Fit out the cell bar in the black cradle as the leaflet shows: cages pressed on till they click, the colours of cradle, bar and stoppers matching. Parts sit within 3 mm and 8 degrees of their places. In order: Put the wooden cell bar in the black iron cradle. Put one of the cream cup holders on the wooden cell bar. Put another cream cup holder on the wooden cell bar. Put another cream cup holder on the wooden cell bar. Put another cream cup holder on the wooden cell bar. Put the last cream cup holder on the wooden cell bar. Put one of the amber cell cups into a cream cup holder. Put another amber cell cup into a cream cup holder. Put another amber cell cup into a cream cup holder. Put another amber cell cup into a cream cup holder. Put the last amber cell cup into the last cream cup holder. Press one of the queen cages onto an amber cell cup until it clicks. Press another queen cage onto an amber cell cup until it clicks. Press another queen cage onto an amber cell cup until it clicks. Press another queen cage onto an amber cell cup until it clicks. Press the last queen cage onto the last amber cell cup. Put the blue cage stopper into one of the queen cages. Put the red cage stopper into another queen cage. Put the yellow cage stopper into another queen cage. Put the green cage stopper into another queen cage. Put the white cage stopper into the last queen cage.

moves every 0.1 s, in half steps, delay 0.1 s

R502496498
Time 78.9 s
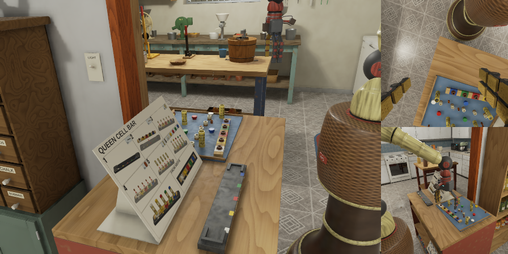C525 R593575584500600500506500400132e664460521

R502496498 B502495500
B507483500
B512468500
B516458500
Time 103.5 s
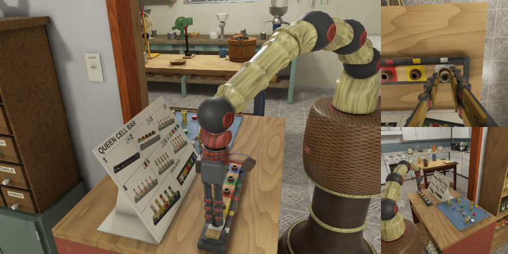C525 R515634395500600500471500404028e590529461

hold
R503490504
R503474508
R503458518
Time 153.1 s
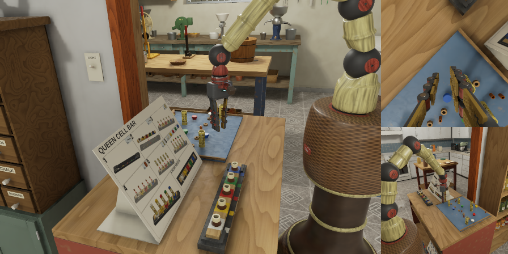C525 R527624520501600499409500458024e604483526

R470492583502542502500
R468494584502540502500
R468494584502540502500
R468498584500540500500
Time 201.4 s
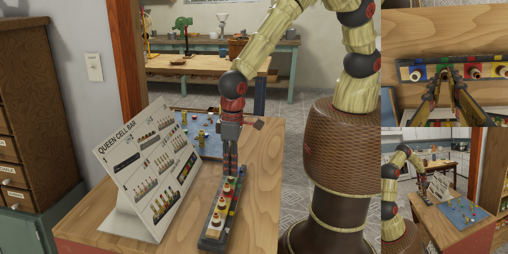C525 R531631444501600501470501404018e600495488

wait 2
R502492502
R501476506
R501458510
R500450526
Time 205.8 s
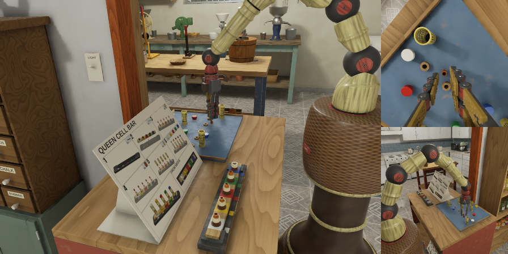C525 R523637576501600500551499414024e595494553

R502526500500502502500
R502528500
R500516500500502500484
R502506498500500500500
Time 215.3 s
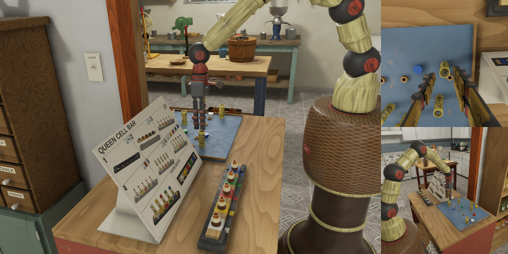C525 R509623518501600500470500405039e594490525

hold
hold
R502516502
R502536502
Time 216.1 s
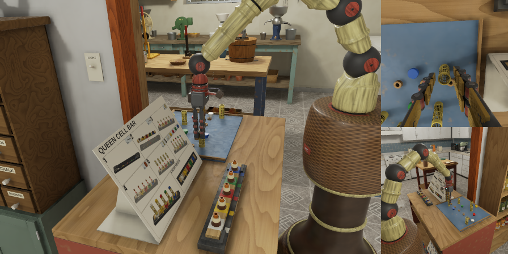C525 R509634518501600500470500405039e589496524

R502506502
hold
hold
hold
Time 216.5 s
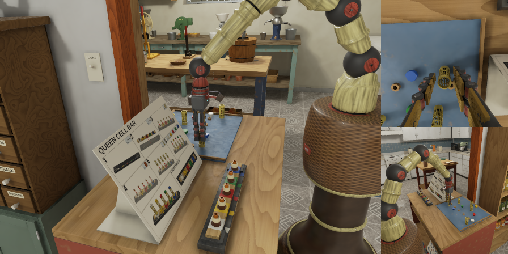C525 R509635518501600500470500405033e589496524

hold
hold
hold
hold
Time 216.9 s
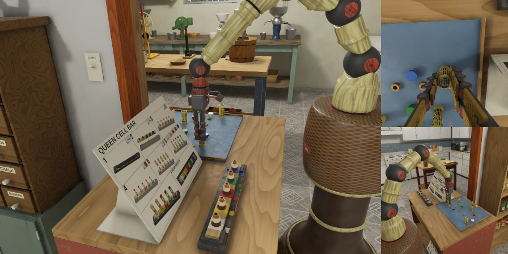C525 R509635518501600500470500405025e589496524

hold
R502494502
R504476497
R505456491
R510438470
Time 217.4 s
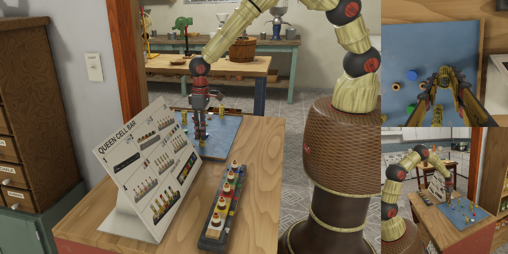C525 R510631517500600500470500405025e591494524

R519432451
R520436434500500500500
R520444430
R517456423
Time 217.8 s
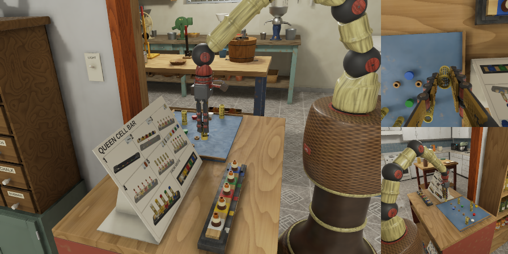C525 R513619505500600501470501405025e597488519

R513462413
R509468401
R510472391
R507478386
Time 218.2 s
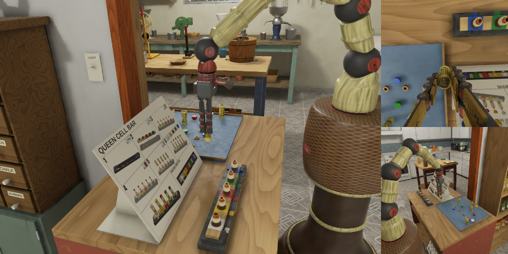C525 R515613485500600501470501405025e600486510

R505482384
R505488384
R503488384
R500490383
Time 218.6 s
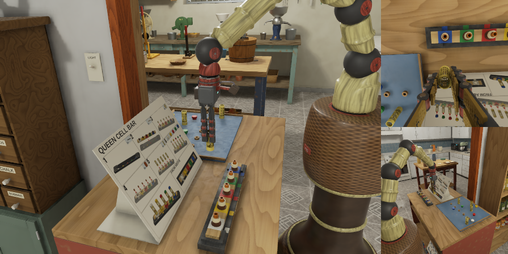C525 R516610458500600501470501405025e599489499

R500490383
R501494385
R501492385
R501492385
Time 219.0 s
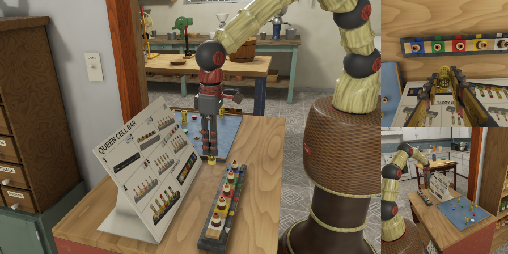C525 R515610437501600501470501405025e597496487

R502492382
R502492382
R501492385
R501496389
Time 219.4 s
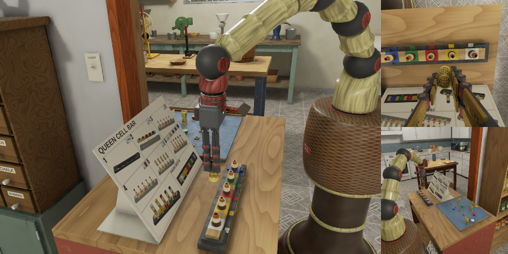C525 R515609413501600501470501405025e595506474

R501500397
R502512421
R502520447
R503522477
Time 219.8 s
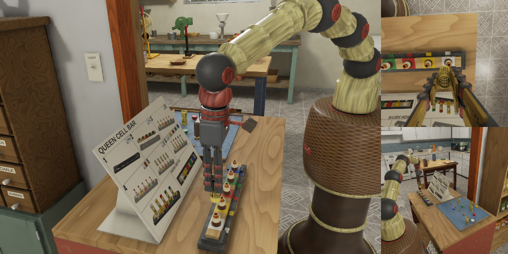C525 R515612395501600501470501405025e593518464

R503516495
R503508504
hold
hold
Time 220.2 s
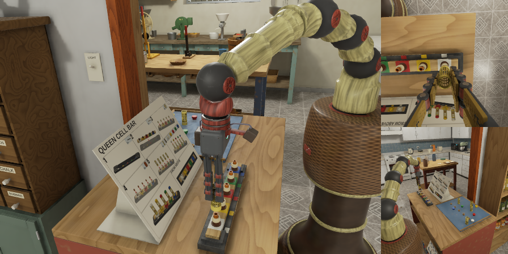C525 R515614395500600500470500405025e592520464

hold
hold
R505508503
R505522505
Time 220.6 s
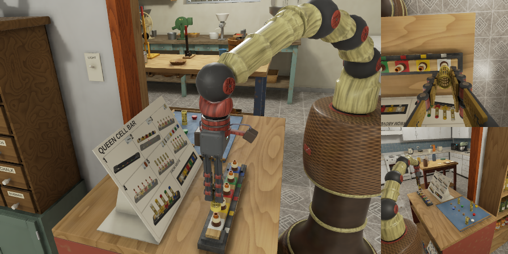C525 R515616395500600500470500405025e592520463

R505532505
R503528504
R503520504
R503512504
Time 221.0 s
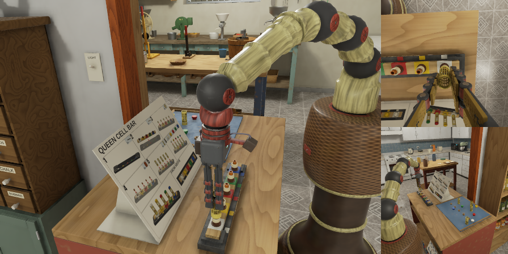C525 R515622395500600500470501405025e591523463

R503508504
R505508503
R505510503
R503510504
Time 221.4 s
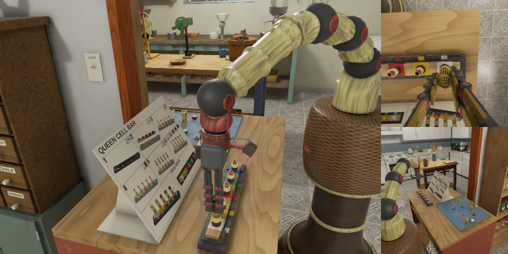C525 R516624395500600500470500405025e591524463

R502510502
R502510502
R502512502
R503512504
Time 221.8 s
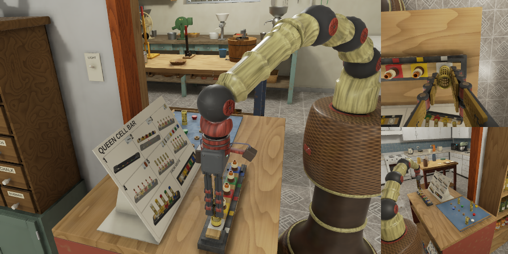C525 R515627395500600500470500405025e591525462

R503514504
R503518504
hold
R505516503
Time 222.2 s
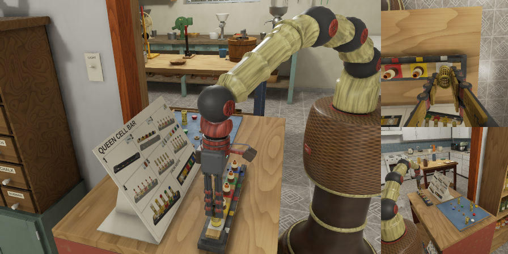C525 R515627395500600500470500405025e590526462

R505504503
R505494503
R505490503
hold
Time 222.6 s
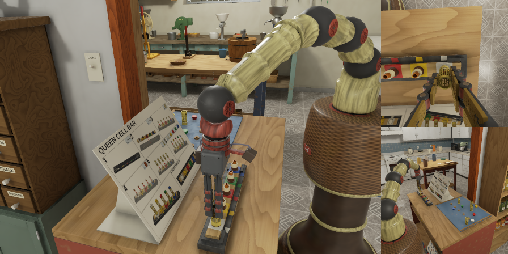C525 R515627395500600500470500405025e591525462

R505488505
hold
hold
hold
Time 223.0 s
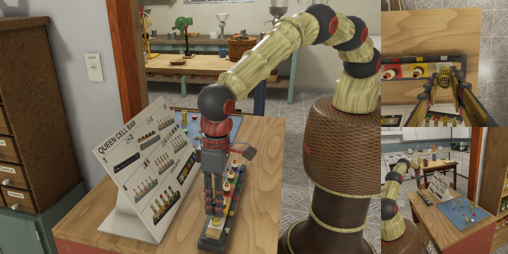C525 R515626395500600500470500405025e591524463

R502496502
R502498502
R503502504
R505502503500500500510
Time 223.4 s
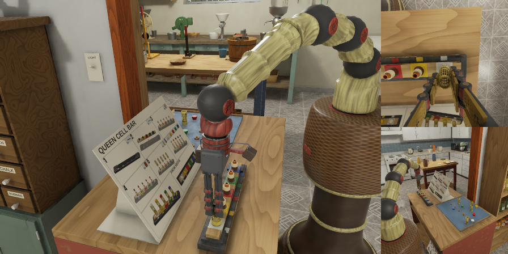C525 R515627395500600500470500405025e591524463

R505502503
hold
hold
hold
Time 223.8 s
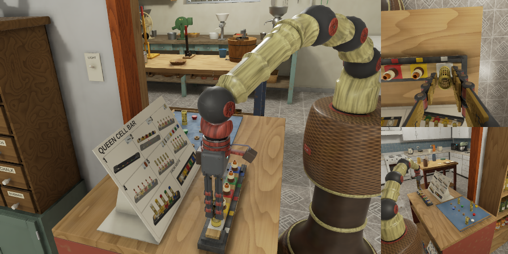C525 R515627395500600500470500405035e591525462

R503496504
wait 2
R503482504
R503458504
R503436504
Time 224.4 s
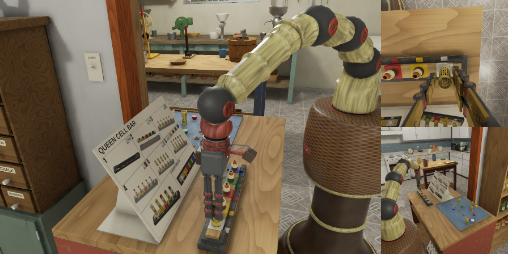C525 R515626395500600500470500405035e591523463

R503428508
R504432516
R502438526
R501446536500500500504
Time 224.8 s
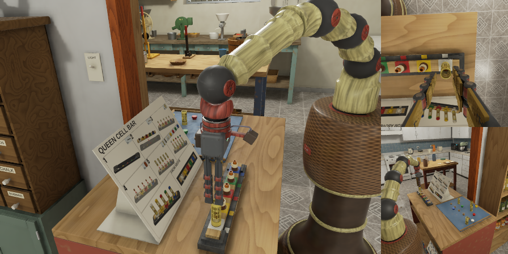C525 R515612397500600500470500405035e593516466

R503456548
R505462558
R504468568
R503476576
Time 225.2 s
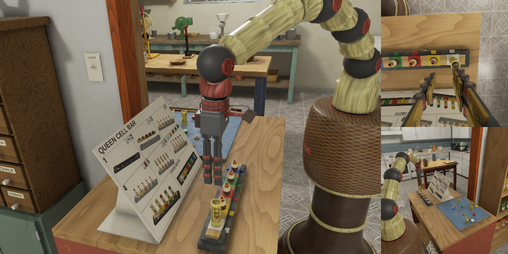C525 R515605406500600499470499405035e596506473

R503484589
R503490599
R502494609
R503498613
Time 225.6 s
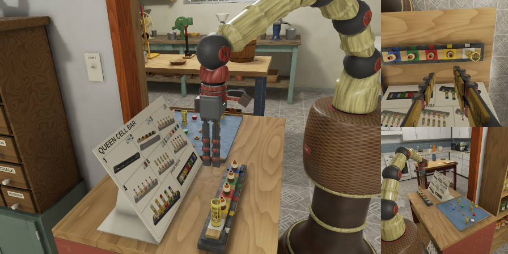C525 R516603424500600499470499405039e598497483

R504498617
R506500616
R504500617
R502502617
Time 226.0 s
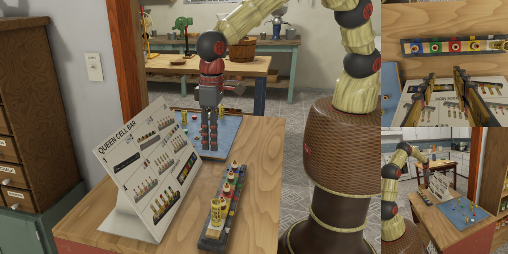C525 R516604447500600499470499405039e601489495

R500500617
R500502617
R495502616
R489504613502500500500
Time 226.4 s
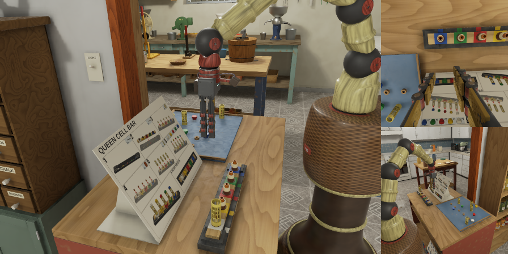C525 R515605470500600499470499405039e602485506

R484506610
R479508604
R475510601
R470512596
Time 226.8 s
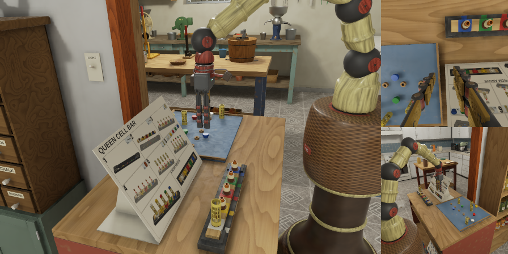C525 R511607491500600499470499405039e600485515

R463512593
R458512583
R455514576
R448516573
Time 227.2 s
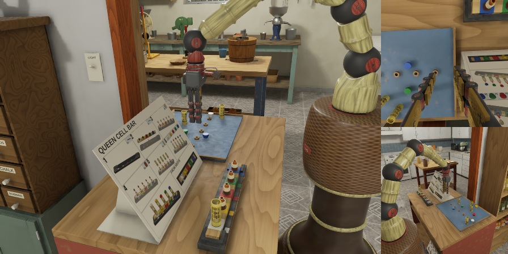C525 R502610510501600499470500405039e593490522

R439520578
R433524581
R433530581
R447532567
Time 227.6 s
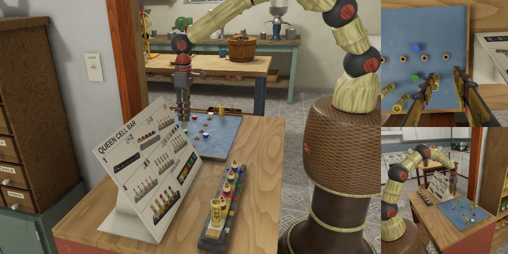C525 R490615524501600499470500405039e583500528

R464534546
R481530523
R495524509
R500512502
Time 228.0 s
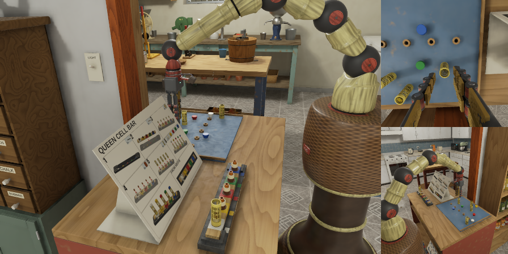C525 R483622532501600499470500405039e578506532

R504504499
hold
hold
hold
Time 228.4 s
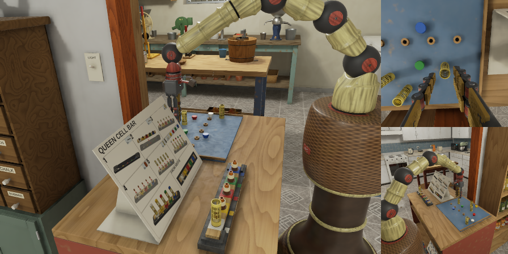C525 R483623532500600500470500405039e578506531

hold
hold
hold
R502496500
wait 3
R502516502
R502536502
R504550501
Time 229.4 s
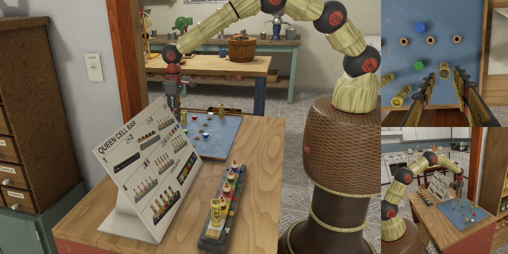C525 R483628532501600500470500405039e577508531

R500542500
R502532500
R504518501500500502476
R504506501
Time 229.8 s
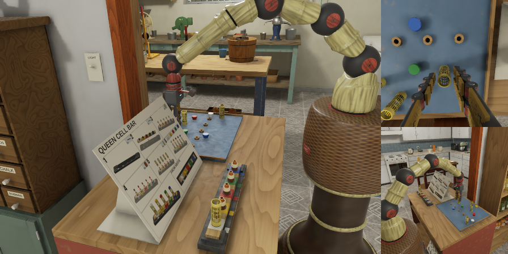C525 R483635532500600500470500405039e575512531

Re484508498
hold
hold
hold
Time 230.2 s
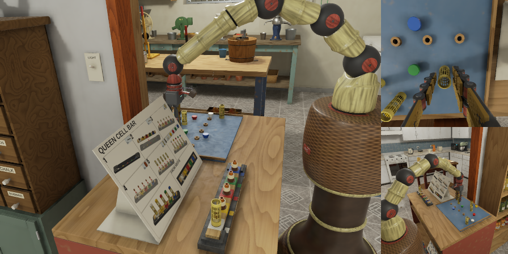C525 R483635532500600500470500405025e574511531

hold
hold
hold
hold
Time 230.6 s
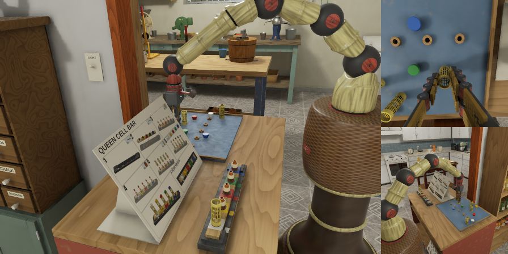C525 R483635532500600500470500405025e574511531

R502494500
R506480497
R511464492
R525452478
R540450459
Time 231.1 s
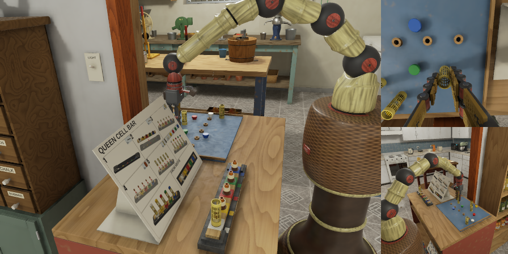C525 R484631531500600500470500405024e577507530

R559452436
R570456425
R571460420500500498500
R568464425
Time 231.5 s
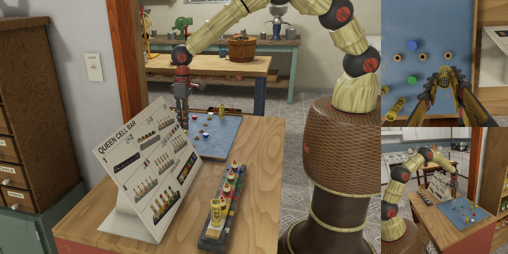C525 R496622518499600500470500405024e587495523

R558468429
R550472430
R545476424
R540476417
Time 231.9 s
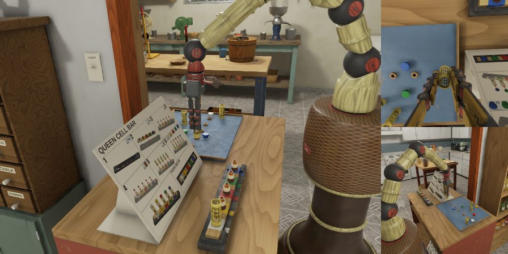C525 R508616501500600500470500405024e595489517

R537476409
R534478406
R530482402
R525484399
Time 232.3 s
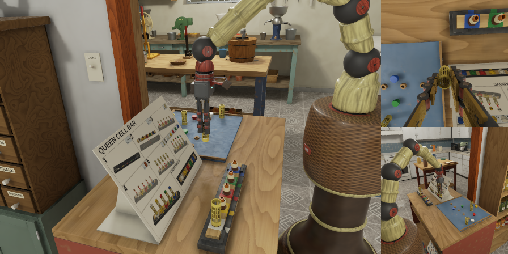C525 R514613484500600501470501405024e600486509

R520486394
R518488390
R513488387
R511490385
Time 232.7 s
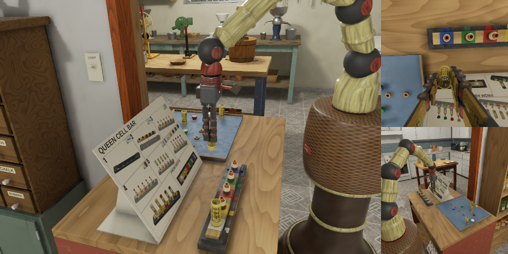C525 R518610460500600501470501405024e601488498

R509490383
R509492383
R507490384
R509490385
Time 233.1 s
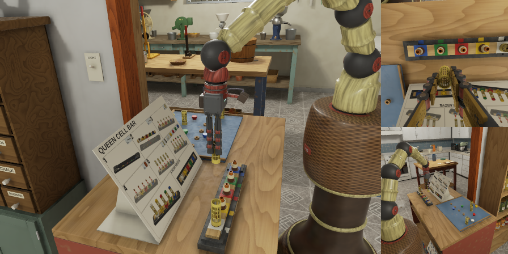C525 R519609439500600501470501405024e600494487

R509494387
R508500394
R506512418
R504520447
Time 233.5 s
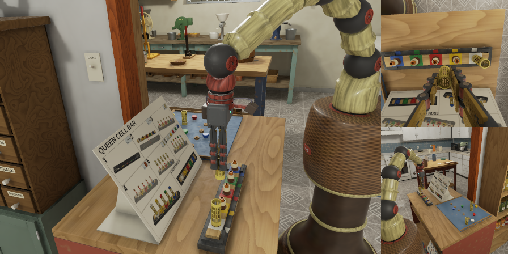C525 R521609416500600501470501405024e598502475

R505522477
R503516495498500500500
R503508504
R503502504
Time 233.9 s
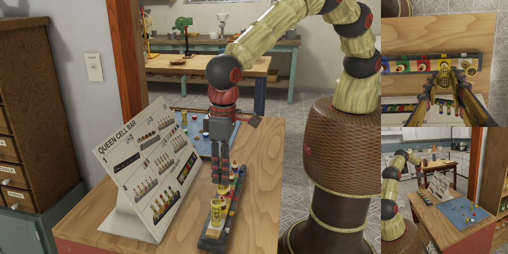C525 R521614411500600500470501405024e597505473

hold
hold
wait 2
R503496506
hold
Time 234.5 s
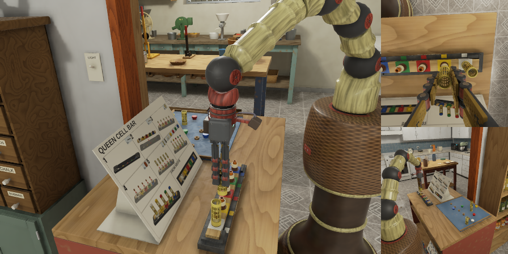C525 R521614411500600500470501405024e597505473

hold
hold
R500508502
R500520502
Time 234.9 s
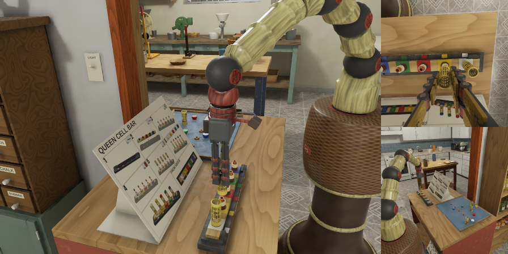C525 R521615411500600500470500405024e597506473

R500530502
R502526502
R502518502
R505510503
